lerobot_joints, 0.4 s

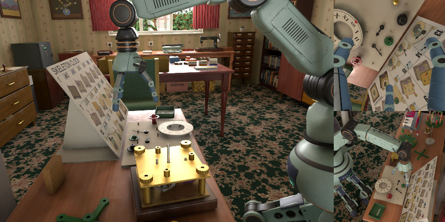R joints -18 29 65 -3 75 -6, 550 175 149, 0 0 -100, 91 41 0, 142, tips 0 -79 148, 69 40 148, -69 40 148. Torso joints 143. Base. Camera 200 816 360, 32 -89 -33, -94 -33 -2
{"j1.pos": -18.1, "j2.pos": 28.7, "j3.pos": 65.3, "j4.pos": -3.5, "j5.pos": 75.1, "j6.pos": -5.8, "grip.pos": 100, "thumb_x.pos": 0.0, "thumb_y.pos": -79.1, "thumb_z.pos": 147.6, "index_x.pos": 69.4, "index_y.pos": 40.1, "index_z.pos": 147.7, "middle_x.pos": -68.9, "middle_y.pos": 40.0, "middle_z.pos": 147.6, "t1.pos": 143.1, "forward.pos": 0.0, "left.pos": 0.0, "turn_left.pos": 0.0}

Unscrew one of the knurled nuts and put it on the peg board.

{"j1.pos": -20.0, "j2.pos": 27.9, "j3.pos": 66.9, "j4.pos": -3.9, "j5.pos": 74.4, "j6.pos": 8.0, "grip.pos": 88, "thumb_x.pos": 0.0, "thumb_y.pos": -68.3, "thumb_z.pos": 146.5, "index_x.pos": 60.4, "index_y.pos": 35.0, "index_z.pos": 146.1, "middle_x.pos": -61.1, "middle_y.pos": 34.7, "middle_z.pos": 146.2, "t1.pos": 143.1, "forward.pos": 0.0, "left.pos": 0.0, "turn_left.pos": 0.0}
